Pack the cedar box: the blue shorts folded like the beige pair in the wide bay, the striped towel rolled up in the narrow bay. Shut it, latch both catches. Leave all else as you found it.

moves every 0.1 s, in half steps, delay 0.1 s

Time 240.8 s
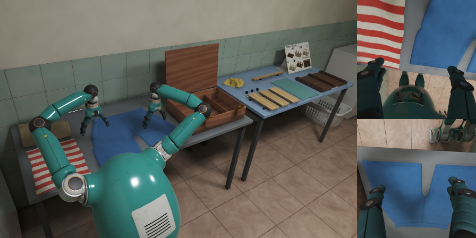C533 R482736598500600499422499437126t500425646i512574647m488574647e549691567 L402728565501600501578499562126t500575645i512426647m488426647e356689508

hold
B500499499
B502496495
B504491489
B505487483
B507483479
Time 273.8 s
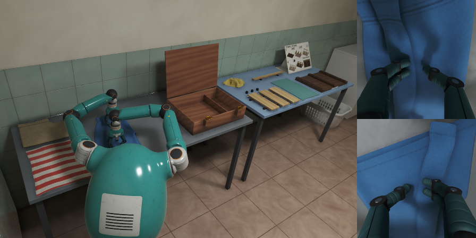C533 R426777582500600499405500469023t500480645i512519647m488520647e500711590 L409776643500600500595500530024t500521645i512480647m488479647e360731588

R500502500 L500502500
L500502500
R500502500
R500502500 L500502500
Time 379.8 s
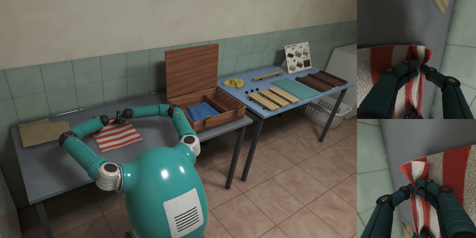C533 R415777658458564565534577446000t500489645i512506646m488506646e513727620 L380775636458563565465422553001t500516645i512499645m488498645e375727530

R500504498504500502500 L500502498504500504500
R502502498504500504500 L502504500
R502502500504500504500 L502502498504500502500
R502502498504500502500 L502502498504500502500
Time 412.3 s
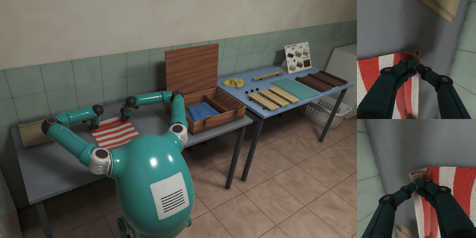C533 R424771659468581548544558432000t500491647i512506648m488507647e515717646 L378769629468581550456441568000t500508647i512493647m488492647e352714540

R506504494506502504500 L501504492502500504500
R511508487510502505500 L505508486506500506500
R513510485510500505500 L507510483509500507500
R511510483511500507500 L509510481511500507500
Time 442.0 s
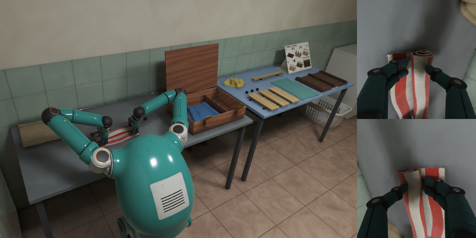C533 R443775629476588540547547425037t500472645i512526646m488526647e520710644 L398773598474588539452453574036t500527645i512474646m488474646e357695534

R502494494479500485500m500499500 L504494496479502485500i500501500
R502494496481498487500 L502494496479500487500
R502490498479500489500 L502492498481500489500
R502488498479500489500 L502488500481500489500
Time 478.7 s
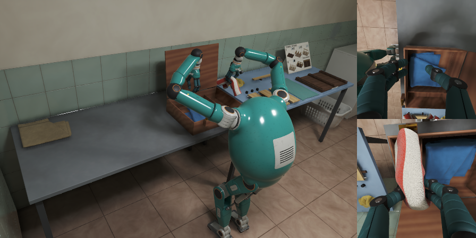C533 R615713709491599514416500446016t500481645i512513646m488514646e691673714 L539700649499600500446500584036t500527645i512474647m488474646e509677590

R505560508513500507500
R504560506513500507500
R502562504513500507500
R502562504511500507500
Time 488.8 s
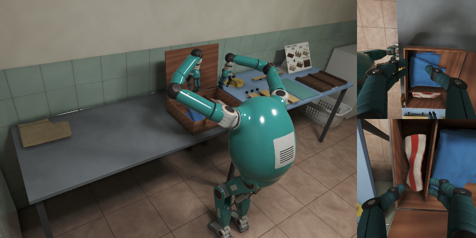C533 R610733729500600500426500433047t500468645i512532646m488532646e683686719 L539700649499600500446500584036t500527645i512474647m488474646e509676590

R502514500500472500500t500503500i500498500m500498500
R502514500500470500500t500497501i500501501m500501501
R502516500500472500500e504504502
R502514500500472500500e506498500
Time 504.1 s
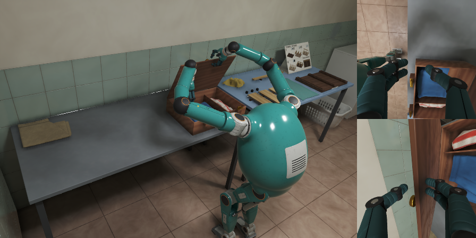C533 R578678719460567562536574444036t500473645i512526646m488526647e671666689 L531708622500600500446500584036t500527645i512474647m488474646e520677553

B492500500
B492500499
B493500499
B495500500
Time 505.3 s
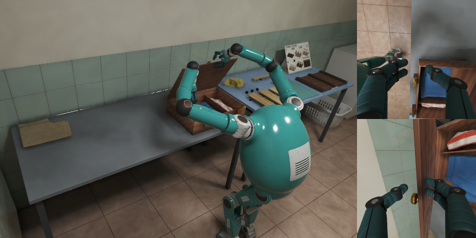C533 R582679713460567563536574444034t500473645i512525646m488525646e674666686 L533708618500600500446500584036t500527645i512474647m488474646e522677549

R514518477
R516522475m500498500
R520526471
R522530466498500498500m500499500
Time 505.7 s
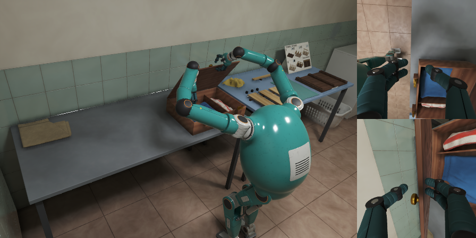C533 R586684707460567563536574444034t500473645i512525646m488525647e678668688 L533708618500600500446500584036t500527645i512474647m488474646e522677549

R522534464i500500501
R522536466i500500501
R522538466i500499500
R520538469498500500500i500499499
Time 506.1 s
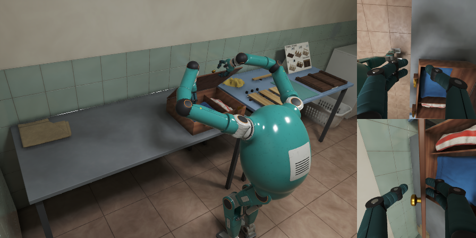C533 R591691699460568562537574443035t500473645i512526647m488526647e681670690 L533708618500600500446500584036t500527645i512474647m488474646e522677549

R518538469
R518540471m500498499
R518542471e506506504
R516544473498500498500e506506504
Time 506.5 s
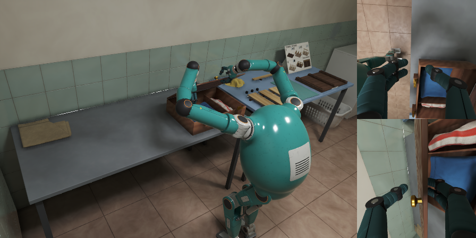C533 R595700693460568562537573443036t500473645i512526647m488526647e683672691 L533708618500600500446500584036t500527645i512474647m488474646e522677549

R514544475
R514546475
R514546477i500498500
R512548477m500497499
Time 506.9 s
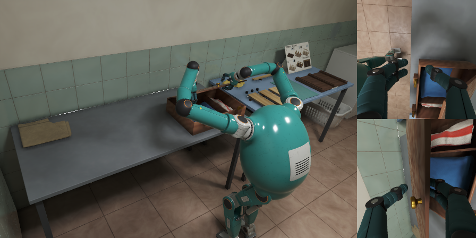C533 R599711687461569561537573442036t500473645i512527647m488526647e684675693 L533708618500600500446500584036t500527645i512474647m488474646e522677549

R513550479498500500500i500497499
R511550481i500497499m500496499
R509550483
R509550483i500497500m500496500
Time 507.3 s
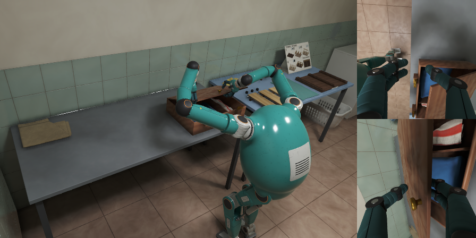C533 R602722683461569561537572442036t500473645i512526646m488526646e683680694 L533708618500600500446500584036t500527645i512474647m488474646e522677549

R509552485498500498500
R507552487
R505552490
R505552490
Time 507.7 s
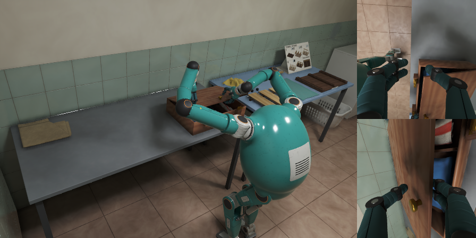C533 R604734680461570560538571441035t500473645i512526647m488526647e680686695 L533708618500600500446500584036t500527645i512474647m488474646e522677549

R503548492i500497499m500496499
R504542494
R502534496
R502528498
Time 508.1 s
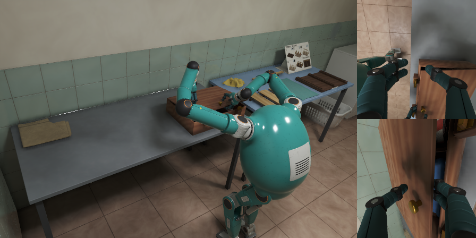C533 R604743678461570560538571441035t500473645i512525647m488525647e678692696 L533708618500600500446500584036t500527645i512474647m488474646e522677549

R500520498498500498500
R500514498
R500508500
hold
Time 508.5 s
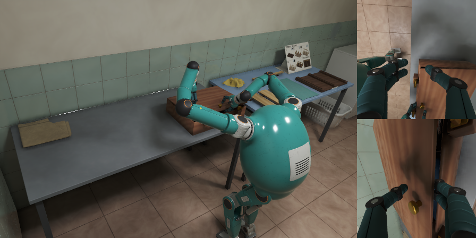C533 R605747678462571559539571440035t500473645i512525647m488525647e678694696 L533708618500600500446500584036t500527645i512474647m488474646e522677549

Rm500497499
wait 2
R502500496
R504502494500500502500
R505504490
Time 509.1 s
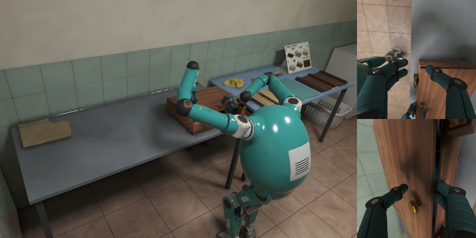C533 R605747678461571559538571441035t500473645i512525646m488525647e678694697 L533708618500600500446500584036t500527645i512474647m488474646e522677549

R509504487m500498499
R509504487e496494498
R507504489
R505502490
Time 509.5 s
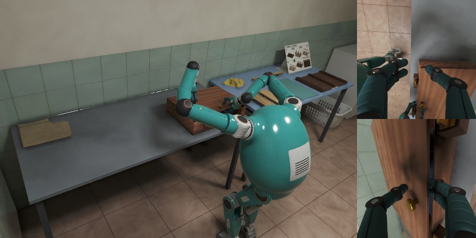C533 R607748675461570560538571441034t500473645i512525646m488525646e677694696 L533708618500600500446500584036t500527645i512474647m488474646e522677549

R505502490i500499500
R505504492
R504504494m500498500
R504502494
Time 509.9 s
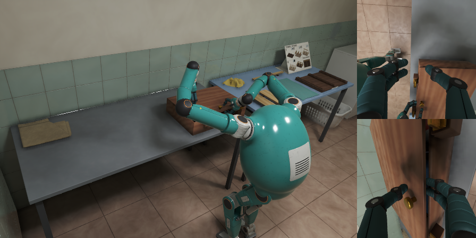C533 R608749674461570560538571441035t500473645i512525647m488525646e676695696 L533708618500600500446500584036t500527645i512474647m488474646e522677549

Rm500498500
R502502498
R502502498
R502502498m500497499
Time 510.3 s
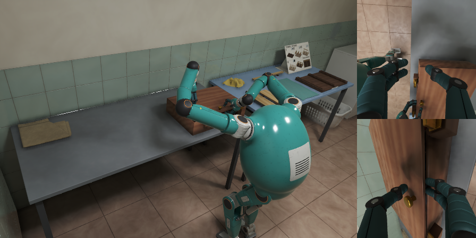C533 R608750673461571559538571441036t500473645i512526647m488526647e676695696 L533708618500600500446500584036t500527645i512474647m488474646e522677549

R500502498
R500504500
R500504500
R500504500
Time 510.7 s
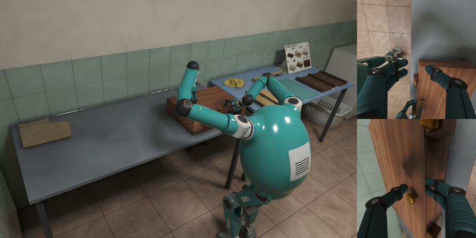C533 R608750672461571559538571441034t500473645i512525647m488525646e675696696 L533708618500600500446500584036t500527645i512474647m488474646e522677549

R502506500
Rm500499500
R502504500
R502504498i500501500m500502501
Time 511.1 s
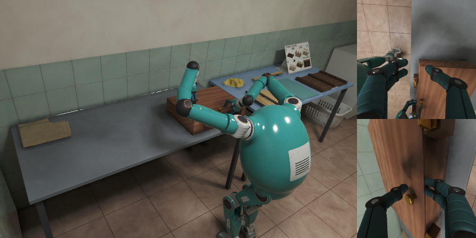C533 R608751672461571559538571441033t500473645i512524646m488522646e675696696 L533708618500600500446500584036t500527645i512474647m488474646e522677549

hold
R502502496m500503501
R504500494
hold
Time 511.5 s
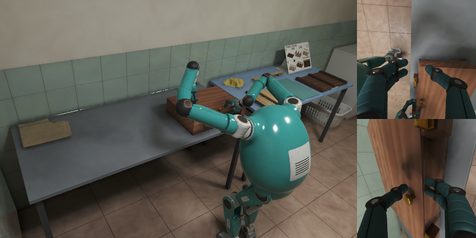C533 R609752671461571559538571440034t500473645i512525647m488525647e675696696 L533708618500600500446500584036t500527645i512474647m488474646e522677549

hold
hold
R500488498496500496500t500501500i500499500m500498500 L502500502t500498500i500502500m500501500
R502472498492502495500t500504499i500496499m500496499 L504502504t500494499i500505499m500504499
R504460500487506493500t500501500i500499500m500499500 L508502505t500498500i500502500m500501500
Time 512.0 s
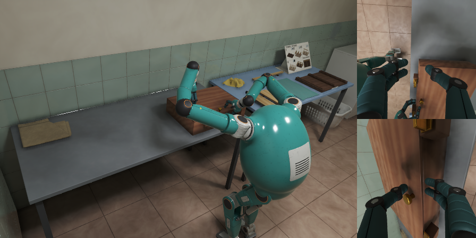C533 R609750671463573558539569439034t500474645i512525647m488524647e675694696 L534708618500600500446500584034t500526645i512475647m488474646e522677550

R506458500483508489500t500503499i500497499m500497499 L510504505t500494499i500505499m500505499
R506460502481516489500t500499501i500501500m500501500 L515506507t500502501i500499501m500500501
R508464503479524493500 L515506509i500498500
R508468503478526494500t500499501i500501501e507460491 L517506511
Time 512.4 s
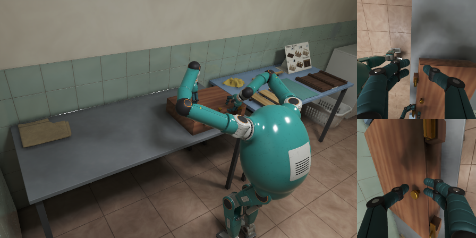C533 R611741671473582551537558427030t500475645i512523646m488522646e677688695 L536709619500600500446500584028t500523645i512478647m488477646e522677551

R510472505478528494500e511454491 L517506511
R510478505479530493500 L517506511
R511484507478530494500 L517508511
R511484509478528494500 L517508511
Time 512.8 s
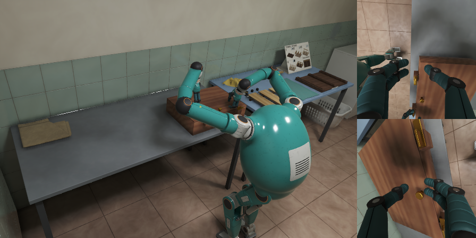C533 R613736672488590541522543412032t500475645i512524647m488523646e679682694 L540710622500600500446500584032t500525646i512476646m488476647e522677554

R511488509479530493500 L517508511
R510492505484532497500e504488498 L517508509
R510494505490534503500e512476495 L517508509
R510494505492536505500e514478495 L517508509e502494506
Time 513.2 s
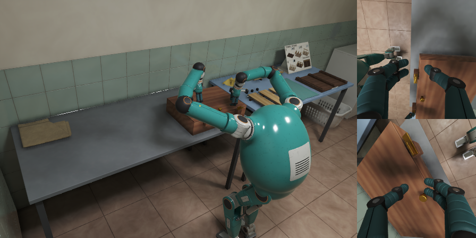C533 R616733673499596529501529404032t500475645i512524647m488523646e681679694 L544712624500600500446500584032t500525646i512476646m488476647e522677557

R511494507492536505500e514488497 L517508511e501500512
R511496507490536505500 L517508511
R509490507492536507500 L515504511
R510498505492534505500 L515510509
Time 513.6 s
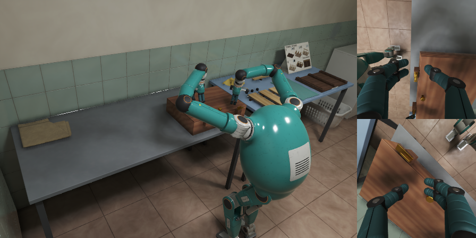C533 R618732674503597523473523406032t500475645i512524647m488523646e684678694 L547713627500600500446500584032t500525646i512476646m488476647e522677560

R510498505492534505500 L515510509
R510496505492536505500 L517510511
R511496507492536505500 L517510511
R511498507490536505500 L517510509
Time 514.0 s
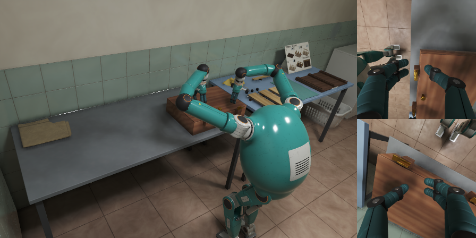C533 R621731675505599516448516416032t500475645i512524647m488523646e687678694 L551716629500600500446500584032t500525646i512476646m488476647e522677563

R510498505490536505500 L517510509
R510498505492536505500e516494499 L515510509
R511498507492534505500 L515510511
R510500505492534505500 L517510511
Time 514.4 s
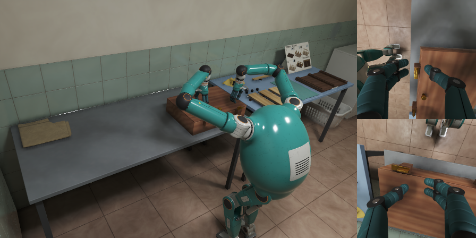C533 R623730677505600508427509433032t500475645i512524647m488523646e691678695 L554718631500600500446500584032t500525646i512476646m488476647e523677566

R510502505492536503500 L517510509
R510500505496536502500 L515510509
R511500507500536502500 L515510509
R510502505500536502500 L517510509
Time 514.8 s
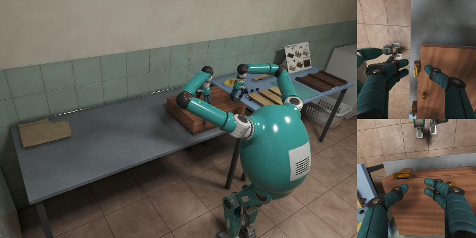C533 R625731678504600503411505455032t500475645i512524647m488523646e695678695 L558720633500600499446501584032t500525646i512476646m488476647e523677569

R510502505500536504500 L517512511
R510502505500536504500 L515512511
R510502505500538502500e516492497 L515512509
R510504505498538502500e516494497 L515512507
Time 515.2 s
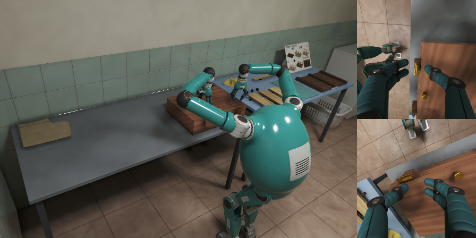C533 R627731679503600502402503482032t500475645i512524647m488523646e698678695 L561723635500600499446500584032t500525646i512476646m488476647e523678573

R510504505500536502500e518498499 L515512509
R510504505500536502500e518498499 L515512509502500500500
R508504505500536502500e516498499 L515512509
R508506505500536502500e514500499 L513514507
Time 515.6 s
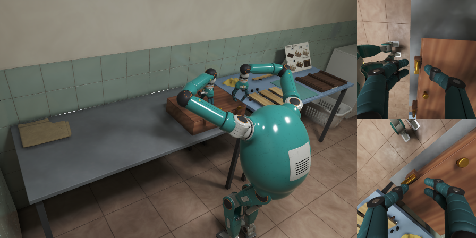C533 R629732680502600501401502510032t500475645i512524647m488523646e702677694 L564725637500600500446500584032t500525646i512476646m488476647e524679576

R508506505500536502500 L513514507
R508504503500536504500 L513514507
R508504503500536504500 L513514507
R508506503500538502500 L511514507
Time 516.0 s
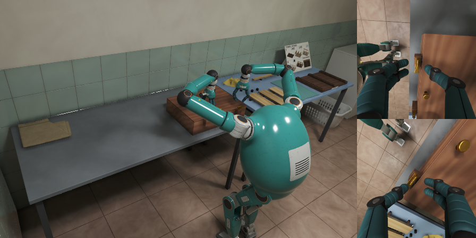C533 R631733681500600500407500537032t500475645i512524647m488523646e705677694 L567729639500600500446500584032t500525646i512476646m488476647e524680578

R506506504500538500500 L511514507
R506508504500536500500 L511516507
R506508504500536500500 L511518507
R506510502500536500500 L508518505
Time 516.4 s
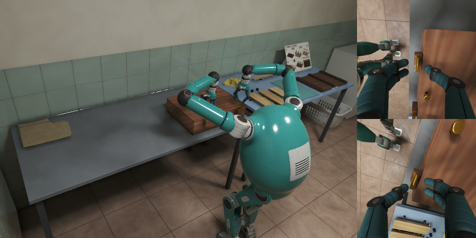C533 R633735682500600501422500562032t500475645i512524647m488523646e706678694 L570732641500600500446500584032t500525646i512476646m488476647e525681581

R504510502500534502500 L508516505
R504508502500530502500 L508514505
R504506502500524500500 L506512504
R502506502500518500500 L504510502
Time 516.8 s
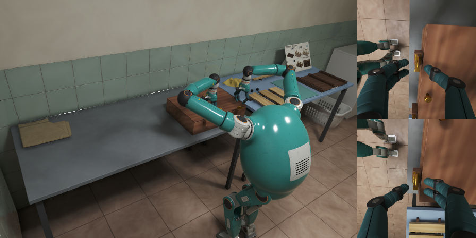C533 R634737682500600501439500579032t500475645i512524647m488523646e707678694 L571735642500600500446500584032t500525646i512476646m488476647e525683583

R500504502500512500500 L502506502
R500502500500506500500
L500502500
hold
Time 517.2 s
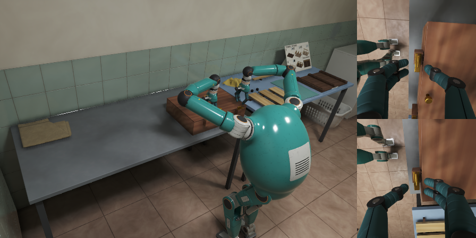C533 R634737682500600500446500584032t500475645i512524647m488523646e708678694 L572736642500600500446500584032t500525646i512476646m488476647e525683583

L500500500
R500502500t500504500i500495500m500497500 L500500500t500495500i500504500m500505500
R500508500t500505500m500496500 L500508502t500494500i500505500m500506500
R500518498t500505500i500495500 L498518504
